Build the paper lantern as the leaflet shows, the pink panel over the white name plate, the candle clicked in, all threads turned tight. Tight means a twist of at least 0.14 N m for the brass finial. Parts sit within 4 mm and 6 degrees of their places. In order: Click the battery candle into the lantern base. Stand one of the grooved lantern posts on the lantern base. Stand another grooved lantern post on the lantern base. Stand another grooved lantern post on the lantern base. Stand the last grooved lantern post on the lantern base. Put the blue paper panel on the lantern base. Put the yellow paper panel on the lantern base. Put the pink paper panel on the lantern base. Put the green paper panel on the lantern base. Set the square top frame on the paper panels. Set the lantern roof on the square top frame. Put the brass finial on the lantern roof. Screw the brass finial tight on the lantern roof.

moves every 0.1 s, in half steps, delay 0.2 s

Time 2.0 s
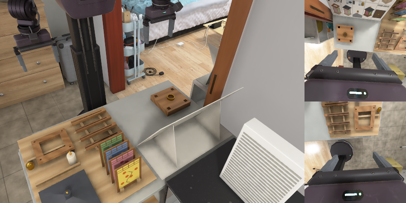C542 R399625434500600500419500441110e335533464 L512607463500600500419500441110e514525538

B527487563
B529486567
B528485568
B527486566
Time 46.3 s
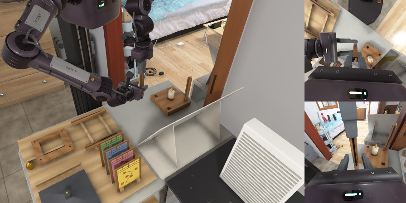C542 R496667462544534583588500453040e404590403 L496648461500600500547500588016e520549526

R455494461476488477500 L517498517500506500500
R449502468465482468500 L535500532500512500500
R448508477455476461500 L554500548500518500500e526482541
R445514484450472457500 L573500564500522500500
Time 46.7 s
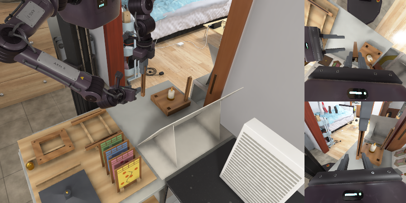C542 R488665453544540580590481460040e397585403 L498648463500600500550500587016e521549528

R444516487447468456500 L586500574497528499500
R443516485447464456500 L594502578499532498500
R442516483448462458500 L596500579500532500500
R442516483448458460500 L584506571500528500500
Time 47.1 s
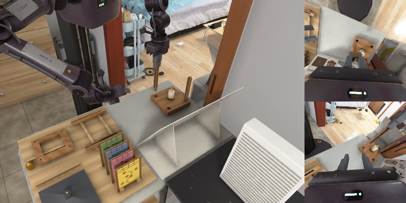C542 R475668448542556571582443495040e388578404 L516649477500600500566500575016e528545541

R442516483447456462500 L572514560500524500500e513494544
R442516483449454466500 L554522546500518500500
R442516483449452468500 L533526530499510498500
R442516483450450470500 L517524517501506497500e510526505
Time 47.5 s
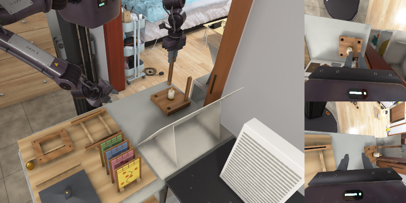C542 R463672444540570559556430544040e378573408 L534651492499600500580501560016e533542556

R442514481451446473500 L507518508e510526503
R442514483452444475500 L500512504500500500500e506520500
R444514483453444477500
R442514483454442481500e472486521
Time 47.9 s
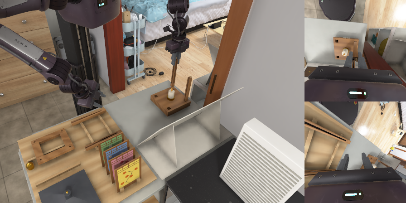C542 R450676440536581546515447583040e370568413 L537656495500600500582500557016e535546558

R442514483455440483500
R447516484456442487500
R453522490462448491500
R467524493472460494500
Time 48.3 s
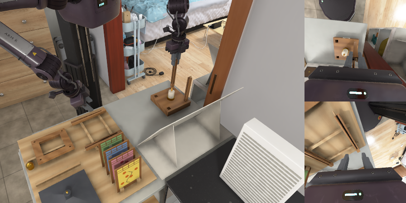C542 R439679436532589532475475594040e363564418 L537656494500600500582500557016e536547558

R480524497481472496500
R492522501489482498500
R499518503
R501512504
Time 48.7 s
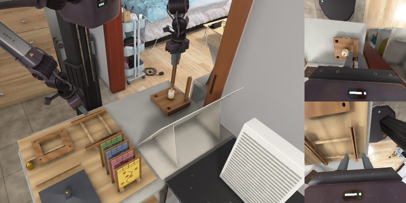C542 R431685433528594521444498583040e362562419 L537656494500600500582500557016e536547558

R500504504
hold
hold
L501500502
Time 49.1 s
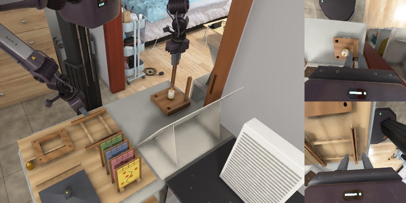C542 R432687434528594521442499582040e364563417 L537656494500600500582500557016e536547558

L501504502
L501508502
L502510499
L500510500
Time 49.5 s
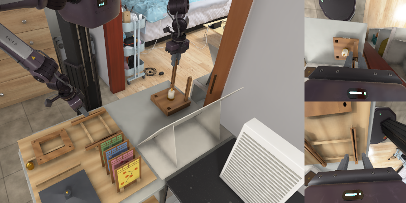C542 R431687434528594520443499582040e364563417 L537657494500600500582500557016e536547558

L501508502
L499508503
L499508503
L499510503
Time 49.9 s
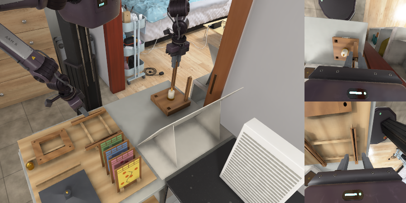C542 R432687434528594520443499582040e364563417 L538659494500600500582500557016e536549557

L500510504
L500510504
L499508503
L499508503
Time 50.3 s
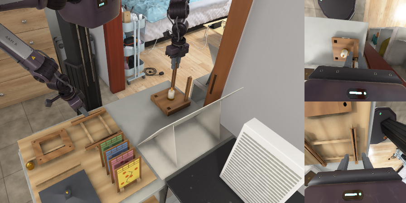C542 R431687434528594520443499582040e364563417 L538662494500600500582500557016e536550556

L499510503
L499510503
L499508503
L500508504
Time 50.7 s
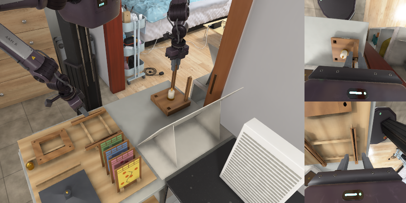C542 R431687434528594520443499582040e364563417 L538664494500600500582500557016e536552556

L500508504
L499506503
hold
hold
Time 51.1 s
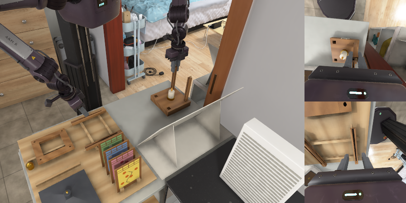C542 R431687434528594520443499582040e364563417 L538666494500600500582500557016e537553555

hold
L499500503
hold
hold
hold
L499498503
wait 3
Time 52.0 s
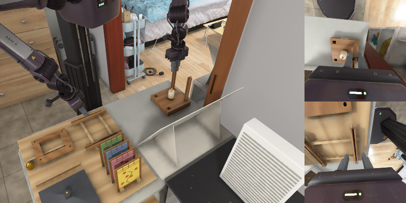C542 R432687434528594520443499582040e364563417 L538666494500600500582500557016e536553555

R502506506 L500500504500500500520
R505516509498500501500 L500502504
R508528510
R511536511 L499502503
R511538513
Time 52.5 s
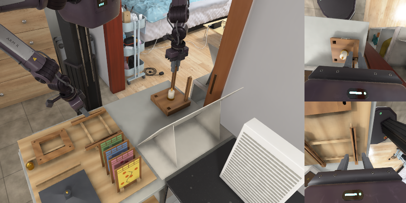C542 R432689434528594520443500582040e366565416 L538666494500600500582500557020e537553555

R511536511499500498460
R508528510
R505516507
R500506504
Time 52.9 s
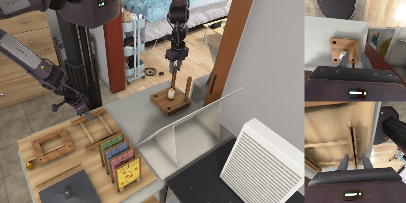C542 R435698436528594520443500582040e373571411 L538667494500600500582500557036e537554555

hold
R499500503
hold
hold
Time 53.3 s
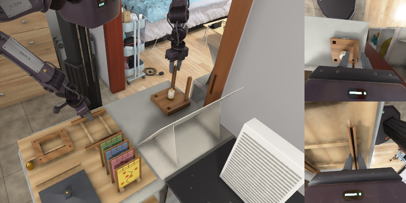C542 R435700437528594520443500582016e375572410 L537666494500600500582500557036e537554555

hold
R501488502 L499488503
R501478504501502502500 L499474503
R507468506505510502500 L499454503
R517462511511518502500 L494438502500504500505
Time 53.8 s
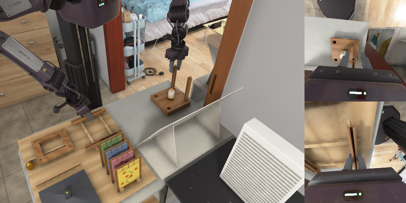C542 R436698437528594520443500582015e374572410 L538665494500600500582500557036e536553555

R527460515520530503500 L485420495500512500500
R538462520530542506500 L475410484500524500500
R545470524538550509500 L461408470500536500500
R552476525541556512500 L445414461500548500500e465444470
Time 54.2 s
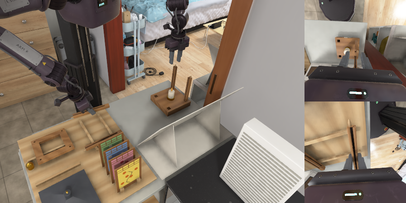C542 R439691439530592524455491589015e371569412 L536652493500600500584500554036e535545558

R555480526544556515500 L430424450500556500500e460448457
R555478526546556519500 L420436440501560502500e458458445
R555478526545554522500 L414456436501562502500
R556478528545552524500 L409476434500562500500
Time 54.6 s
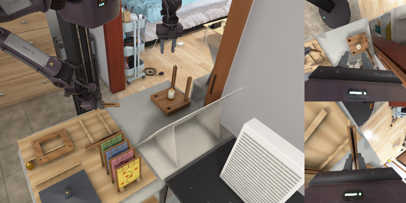C542 R452685444535584541501456590015e375572410 L522632482500600500599500515041e528533553

R556478528549552527500 L415500438500556500500
R555476526549550528500 L424520447498550501500
R555476526548546531500 L442534460498540501500
R554476529549544533500 L462538474498528501500
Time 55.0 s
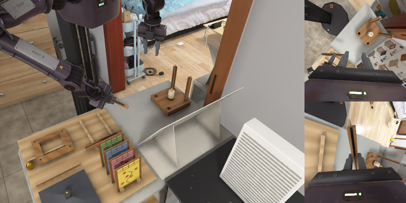C542 R463681449538575554539434564015e382576406 L506628469500600501597500475041e518529538

R554476529550542537500 L479530489500516500500
R553476527549540539500e543518490 L491520499
R552476525550538541500 L499510503498500501500
R554476524550536541500 L499502503498500501500
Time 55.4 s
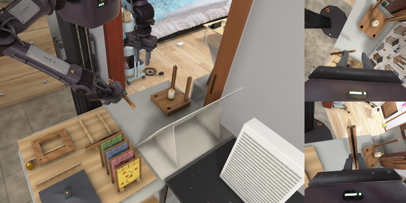C542 R477676455541561568575435513015e389581404 L496636462500600501588500453041e513532529

R553478527550532543500
R552476525550530543500
R545478522545524541500
R537482518537518535500 L500498504
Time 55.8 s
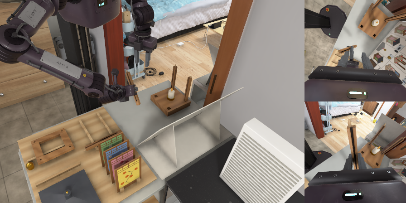C542 R487671460543548577588461475015e398586403 L496637461500600500588500453041e513533528

R527486515526514524500
R517490511518510514500
R507496506509504507500
hold
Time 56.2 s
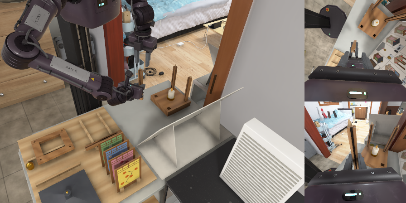C542 R497667464544535583589496454015e404591404 L496637461500600500588500453041e513533528

hold
R499498503498500501500
hold
R499498503500500500500
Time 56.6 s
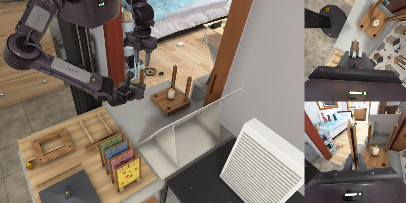C542 R497667464544534583588499453015e404592404 L496637461500600500588500453041e513533528

hold
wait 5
L499508503
L499518503
L497532503502500499500
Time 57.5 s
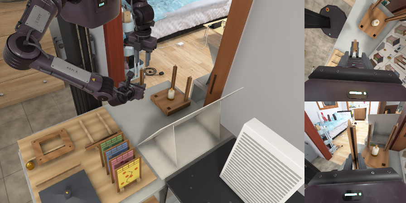C542 R497667464544534583588500453015e404592404 L496637461500600500588500453041e513533528

L498542501
L498546501
L497542503499500498460
L500532504
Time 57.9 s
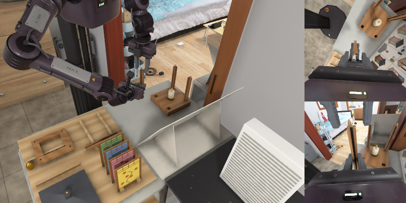C542 R497667464544534583588500453015e404592404 L496644461500600501588500453041e513537525

L500518504
L500508504
hold
hold
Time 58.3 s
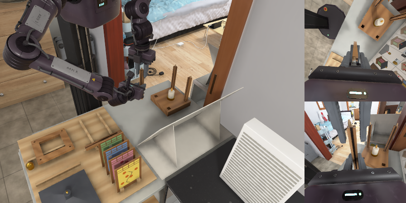C542 R497667464544534583588500453015e404592404 L496651461501600501588500453023e513541523

hold
hold
R499498503500500500525
hold
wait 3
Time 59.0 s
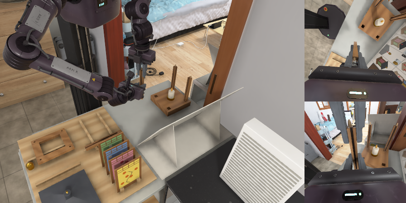C542 R497667464544534583588500453021e404592404 L496652461501600501588500453016e513542523

hold
R497496499
R492492490
R484490476497500499500
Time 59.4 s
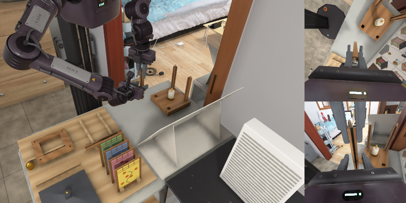C542 R497667464544534583588500453040e404592404 L496652461501600501588499453016e513542523

R477488462493498494500
R472488453486494486500 L501498502500494500500
R466492449474488478500 L505498502500486500500
R463502448465482468500 L511498502498472501500
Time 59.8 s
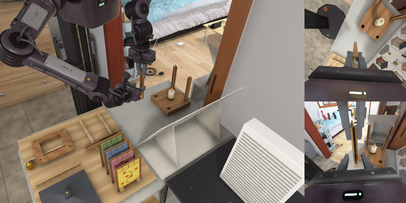C542 R493665457544536582589495454040e401589404 L496652461501600501589500454016e513542523

R465510451455476461500 L519496499498456501500
R467514453450472457500 L527496498500442500500
R465516453447468456500 L533496496499430498500e510516503
R463516454447464456500 L533496496499424498500
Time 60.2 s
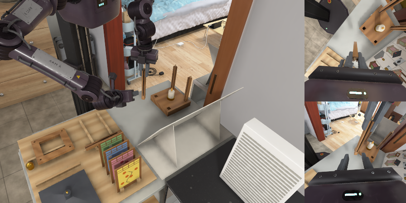C542 R485666445543548576588461475040e395582403 L499651461500600501598500479016e516544524

R463516454448460458500 L533496496500424500500
R465516453448458460500 L532496494498424501500
R466516455448458464500 L533496496497422499500
R466514455449456466500 L533496496499422498500
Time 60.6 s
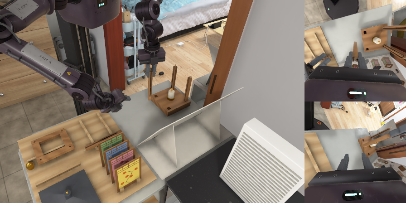C542 R479670435542561567574434514040e389578404 L506651459500600501596499529016e519548525

R465514453449452468500 L533494496500424500500
R465516451450448470500 L533494496500424500500
R463516452451446472500 L533496496500424500500
R463514452452446475500 L533496496499424498500
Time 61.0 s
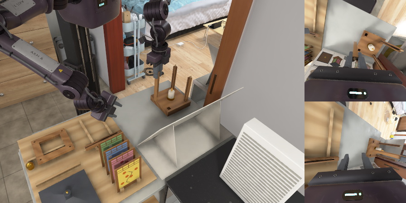C542 R470674422539576553537435567040e384575405 L514650457500600500556500583016e522553527

R465514453451444478500 L533496498499422498500e495504493
R465514453452442482500 L533496496498422501500e492500490
R463514452453440483500 L533496496498424501500e495506491
R466516455458444486500 L531502497500430500500e491508488
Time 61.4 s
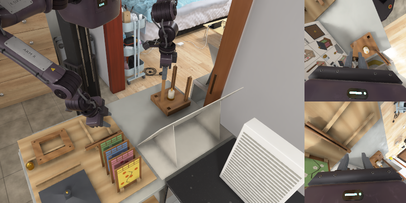C542 R462677411534586538492463592040e381573407 L522649456501600500500500600016e523557527

R473520463462448491500 L526510496500440500500e490516485
R481522473470458494500 L519518499500456500500
R489524483480472497500 L511522502499470498500
R496522495489484498500 L505524502499484498500
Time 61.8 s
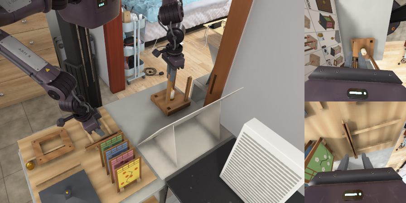C542 R456681402530592525455491589040e378572408 L528650454500600500455500590016e522558525

R501518502 L501520504
R501510504498498501500 L500512504
R501502504
hold
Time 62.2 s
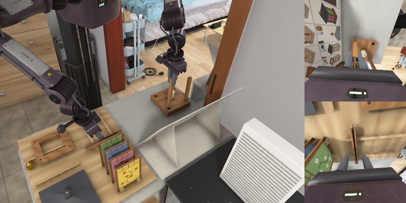C542 R455687400528594520442500582040e380573407 L530656454501600500443500582016e522562525

hold
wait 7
L500502504499498503500
L500506506
L500508506
